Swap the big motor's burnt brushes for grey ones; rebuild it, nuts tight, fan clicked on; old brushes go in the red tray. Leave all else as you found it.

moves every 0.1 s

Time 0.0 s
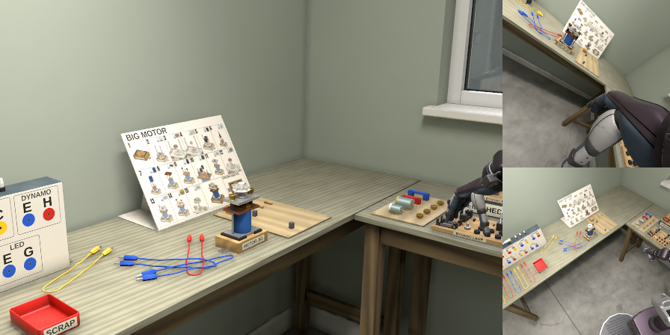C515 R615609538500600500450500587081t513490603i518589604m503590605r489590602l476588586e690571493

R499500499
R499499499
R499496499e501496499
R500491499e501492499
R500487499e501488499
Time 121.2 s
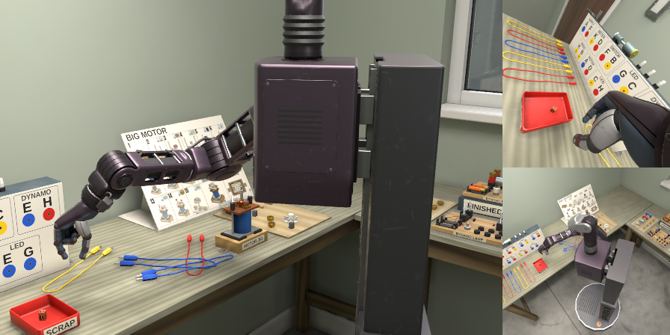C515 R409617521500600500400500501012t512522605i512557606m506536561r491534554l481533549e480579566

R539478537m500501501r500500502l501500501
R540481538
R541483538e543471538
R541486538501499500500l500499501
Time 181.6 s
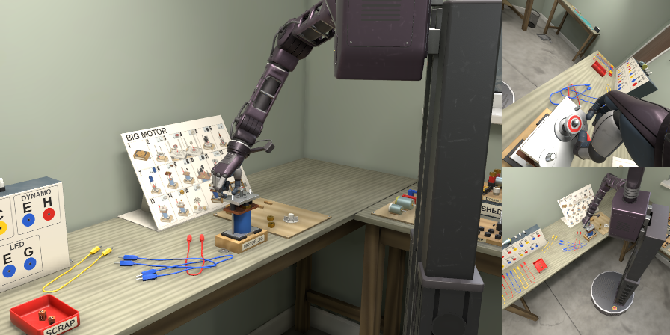C515 R484616607500600500435500424010t514523591i514555592m505536563r492534556l482533550e529514632

Ri500495500
Ri500495500
Rt500498499i500498499
Rt501501498i501497498m500500498r500500498l500500499
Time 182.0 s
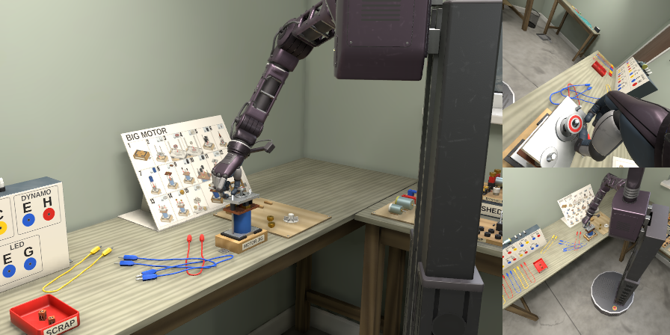C515 R484616607500600500435500424006t514525591i515551592m505536563r492534556l482533550e529515632

Rt501503498i501497498m500500497l501500498
Rt501505498i501496498r500500497
Rm500500497l501500498
Rt500505498r500500498l500500498
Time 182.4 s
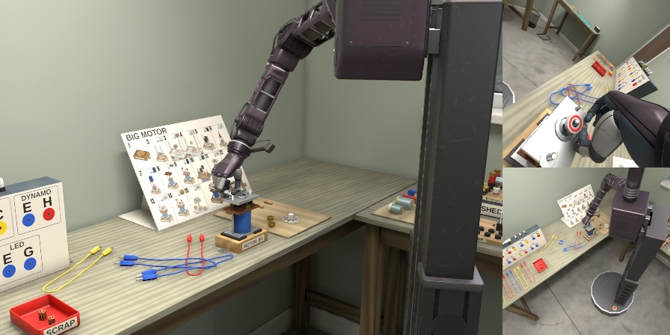C515 R484616607500600500435500424006t515525590i515551592m505536559r492534553l483533547e529515632

Rm500500497r500500498l500500498
Rr500500498l500500498
hold
Rm500500498r500501498l500501499
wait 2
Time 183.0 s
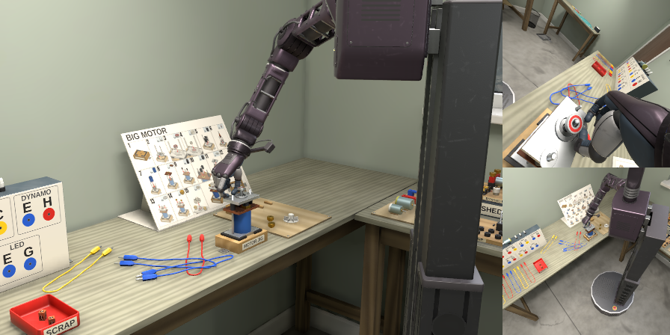C515 R484616607500600500435500424006t514525590i515551592m506536555r492534549l482534545e529515632

R501499499
R501498499m500501499r499501499l500501499
R500497499
R500497499
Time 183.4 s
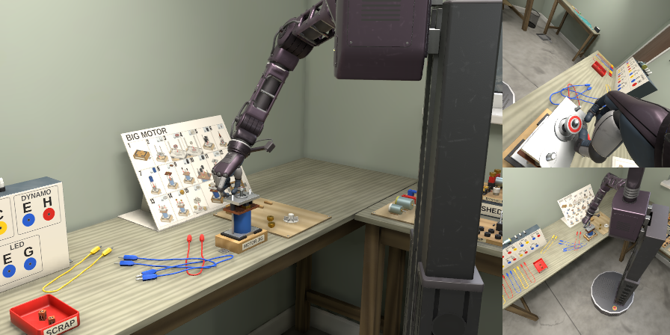C515 R484616607500600500435500424006t514525590i515551592m506537554r491535549l482535544e529514632

R500497499
hold
hold
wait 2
R500496498
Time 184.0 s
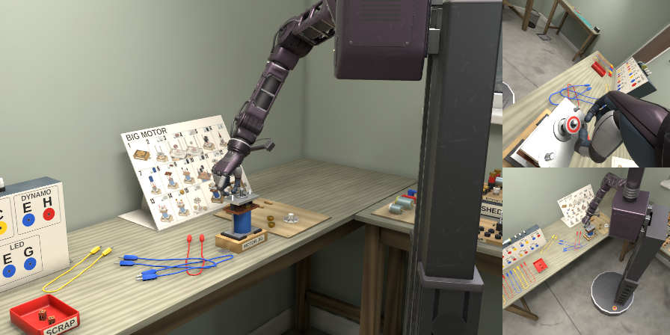C515 R484615607500600500435500424007t514525590i515551592m505537554r491535548l482535544e529514633

R499493497
R498491497
R498491498500501500500
R499492497500506500500
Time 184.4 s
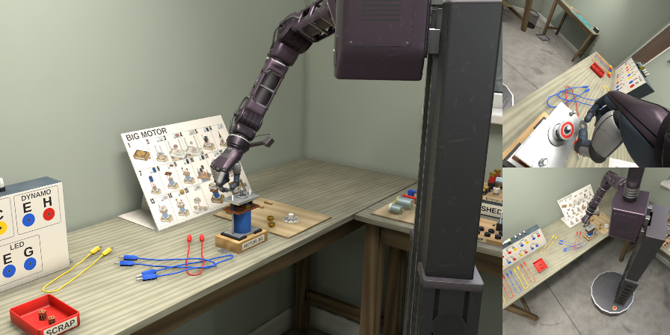C515 R483612607500600500434500425007t514525590i515551592m505537554r491535548l482535544e529511633

R499493497500511500500
R499495495500515500500
R500496495500518500500
R500496495500519500500
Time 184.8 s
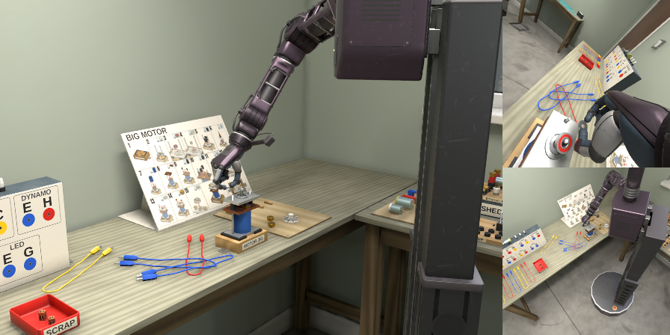C515 R483610605500600500419500442007t514525590i515551592m505537554r491535548l482535544e534511635

R500496496500519500500
R501497496500518500500
R501498497500519500500
R501499497500519500500
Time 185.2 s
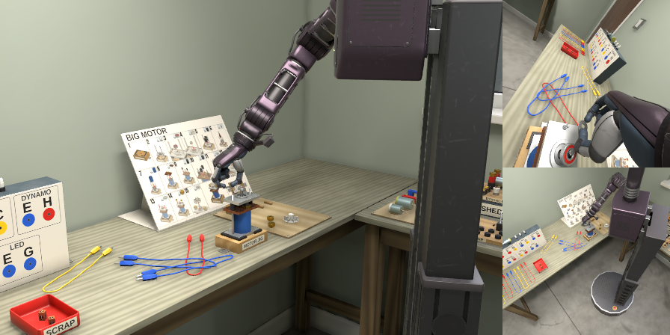C515 R483609604501600500406500466007t514525590i515551592m505537554r491535548l482535544e542515637

R501500497500518501500
R502501497501518501500
R502501497501519500500
R502500497500519500500e504508497
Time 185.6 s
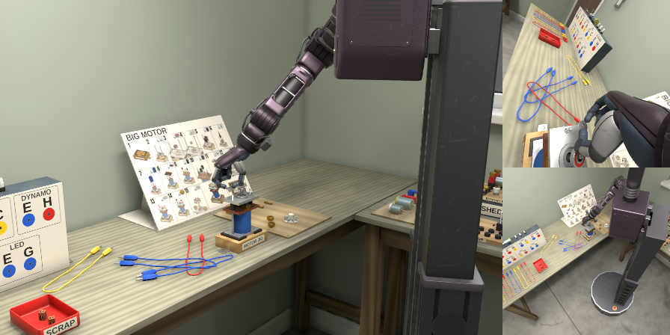C515 R484609603500600500400500492007t514525590i515551592m505537554r491535548l482535544e548521636

R501500497500518500500
R501501496500518500500
R501501496500519500500
R502501497500519500500
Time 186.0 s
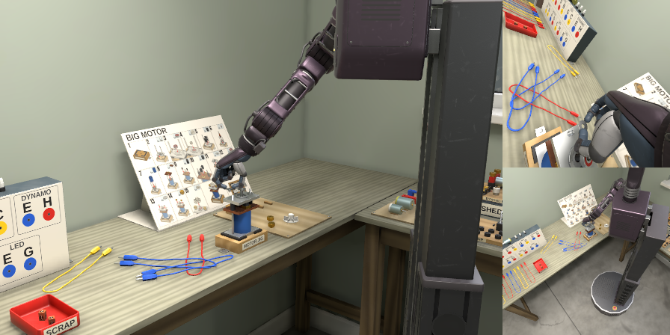C515 R485610603500600500402500518007t514525590i515551592m505537554r491535548l482535544e548524634

R502501497500518500500
R502501496501518500500
R502502497501519500500
R503503497500519500500t501505498
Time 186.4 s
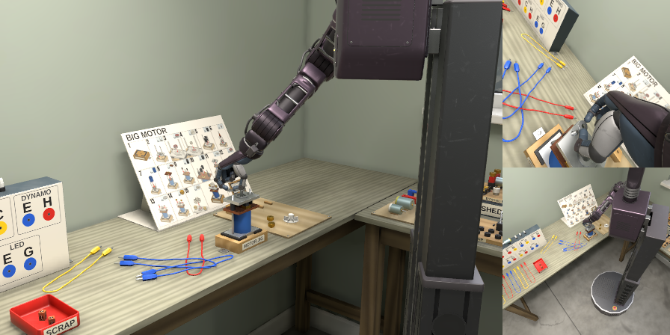C515 R485610602500600500409500541007t514525590i515551592m505537554r491535548l482535544e548529631

R503504497500518500500
R504504498500518500500e495510493
R503504498501516500500
R502502499501510500500
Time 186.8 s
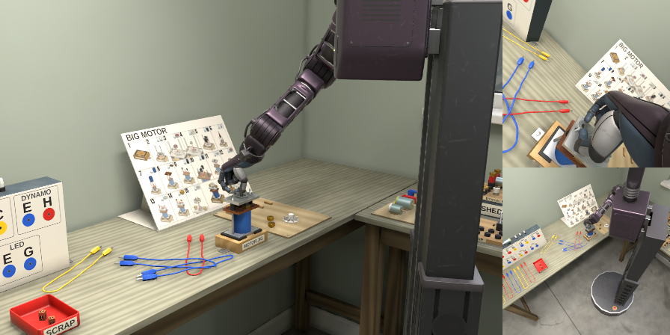C515 R487612601500600500423500564007t515525590i515551592m505537554r491535548l482535544e546533628

hold
hold
R500500499
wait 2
R500501499
R500502499
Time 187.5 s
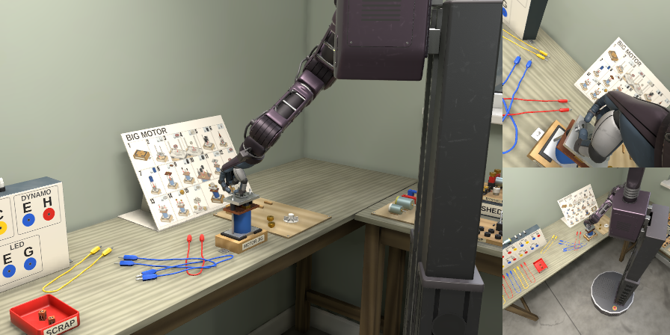C515 R487612601500600500424500565007t515525590i515551592m505537554r491535548l482535544e546534628

R501503499
R500502499
R500502499
R500502499
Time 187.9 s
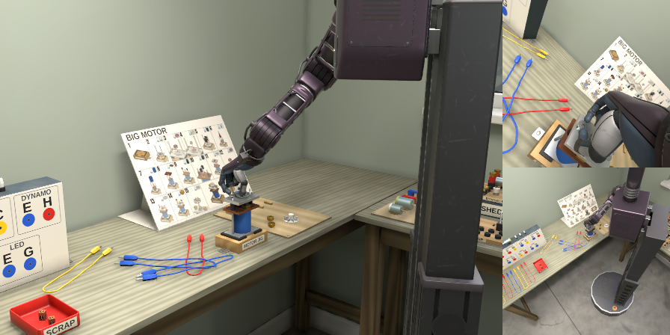C515 R487613601500600500424500565007t515525590i515551592m505537554r491535548l482535544e546535627

R500503499
R500504499
R500504499
R500504499
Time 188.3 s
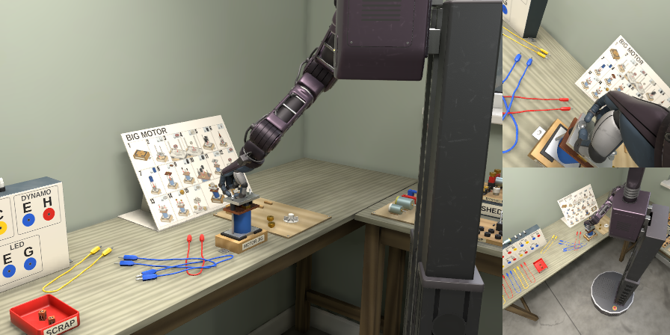C515 R487615601500600500424500565007t515525590i515551592m505537554r491535548l482535544e546535627

R500504499
R500503499
hold
hold
